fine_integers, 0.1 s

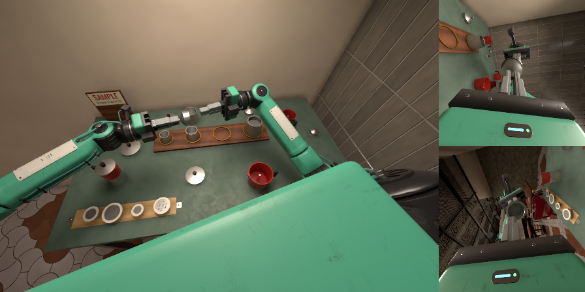R 536 -129 312, -2 100 0, -1 0 -100, 0. L 538 -30 302, 1 -100 -6, -31 -6 95, 7. Base. Camera 123 -26 715, 53 -21 -82, -36 -93 0
53645,-12858,31239,-15703,-62,217,0,53776,-2952,30221,16208,-2536,2501,746,0,0,0

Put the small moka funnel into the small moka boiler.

53680,-12830,31255,-15709,-64,223,46,53939,-3408,30987,15647,-1640,1762,0,2,18,2
